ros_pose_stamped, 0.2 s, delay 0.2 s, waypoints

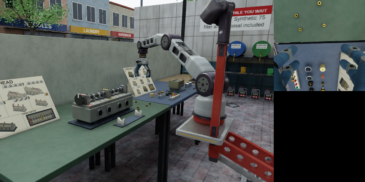R 930 -369 225, -1 0 -100, 100 0 -1, 89, tips 18 -53 147, 18 53 147, -18 53 147, -18 -53 147. Base. Camera 56 1088 441, 53 -83 -20, -84 -54 2
pose: {position: {x: 0.9305, y: -0.3690, z: 0.2252}, orientation: {x: -0.708, y: -0.707, z: 0.002, w: 0.004}}
gripper: {position: 0.0893}
thumb: {thumb_x: 0.0184, thumb_y: -0.0526, thumb_z: 0.1467}
index: {index_x: 0.0184, index_y: 0.0527, index_z: 0.1471}
middle: {middle_x: -0.0184, middle_y: 0.0530, middle_z: 0.1465}
ring: {ring_x: -0.0184, ring_y: -0.0527, ring_z: 0.1465}
base: {forward: 0.0000, left: 0.0000, turn_left: 0.000}

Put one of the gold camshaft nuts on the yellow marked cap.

pose: {position: {x: 0.9147, y: -0.3410, z: 0.2088}, orientation: {x: -0.767, y: -0.641, z: 0.005, w: 0.001}}
gripper: {position: 0.0791}
thumb: {thumb_x: 0.0184, thumb_y: -0.0450, thumb_z: 0.1467}
index: {index_x: 0.0184, index_y: 0.0472, index_z: 0.1471}
middle: {middle_x: -0.0184, middle_y: 0.0459, middle_z: 0.1465}
ring: {ring_x: -0.0184, ring_y: -0.0457, ring_z: 0.1465}
base: {forward: 0.0000, left: -0.0001, turn_left: 0.000}
